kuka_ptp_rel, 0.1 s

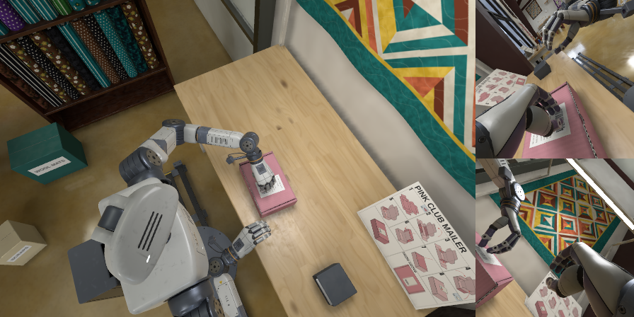R joints 9 40 -87 124 -94 -77 82, 353 -64 976, 93 1 -38, 36 31 88, 16, tips 15 31 124, 20 62 125, 4 62 125, -12 63 121, -28 65 109. L joints 26 41 -42 104 87 -65 -56, 439 101 901, 0 -21 -98, -1 98 -21, 12, tips 15 -33 125, 21 -60 125, 4 -61 125, -12 -61 121, -28 -63 109. Torso joints 780. Base. Camera 210 -180 2021, 16 37 -92, 89 -45 -2

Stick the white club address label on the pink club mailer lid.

R: PTP_REL {A1 0.04, A2 -0.01, A3 0.04, A4 -0.03, A5 0.09, A6 0.04, A7 0.03}
L: PTP_REL {A1 -0.29, A2 -0.27, A3 -0.17, A4 -0.72, A5 -0.08, A6 0.30, A7 -0.74}
L: GRIP(11.7)
